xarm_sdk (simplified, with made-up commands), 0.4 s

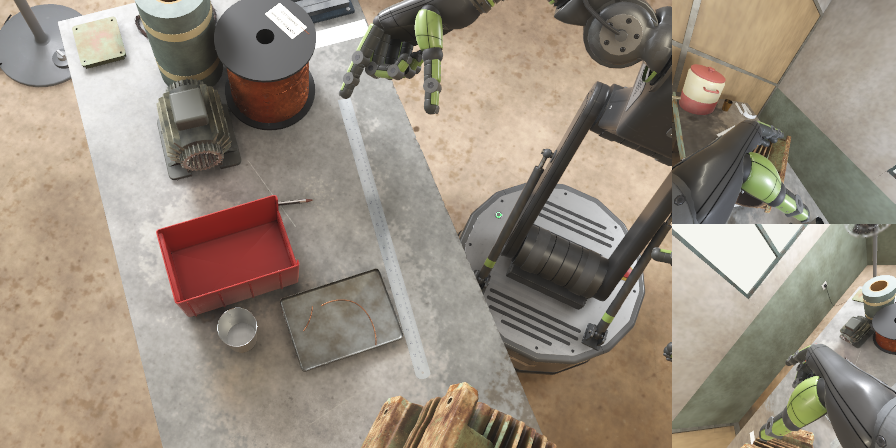R 379 -450 678, 92 16 -36, 0 -91 -41, 65, tips 15 -8 124, 15 101 125, 6 44 74, -10 40 67, -21 39 60. L 406 -48 551, 40 -86 -31, -91 -41 -4, 96, tips 15 12 123, 21 -106 124, 4 -106 125, -13 -107 122, -28 -104 102. Camera 784 -346 1355, -33 -12 -94, -44 90 4
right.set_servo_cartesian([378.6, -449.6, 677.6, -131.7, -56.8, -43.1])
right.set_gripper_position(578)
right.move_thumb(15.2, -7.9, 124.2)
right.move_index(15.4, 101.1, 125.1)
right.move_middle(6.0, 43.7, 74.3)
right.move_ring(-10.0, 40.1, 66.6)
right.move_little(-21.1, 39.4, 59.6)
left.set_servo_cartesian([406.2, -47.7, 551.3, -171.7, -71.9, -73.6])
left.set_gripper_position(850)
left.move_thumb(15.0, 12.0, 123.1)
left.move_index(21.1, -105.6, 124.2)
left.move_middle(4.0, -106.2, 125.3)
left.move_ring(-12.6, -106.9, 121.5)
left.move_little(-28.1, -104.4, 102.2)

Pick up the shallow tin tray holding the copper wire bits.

right.set_servo_cartesian([413.5, -404.1, 653.5, -111.6, -45.7, -51.8])
right.set_gripper_position(340)
right.move_thumb(15.3, 10.6, 114.3)
right.move_index(15.9, 80.6, 111.7)
right.move_middle(5.9, 43.5, 74.8)
right.move_ring(-10.1, 40.2, 66.6)
right.move_little(-21.4, 39.0, 60.1)
left.set_servo_cartesian([407.4, -48.2, 551.2, -171.7, -72.0, -73.6])
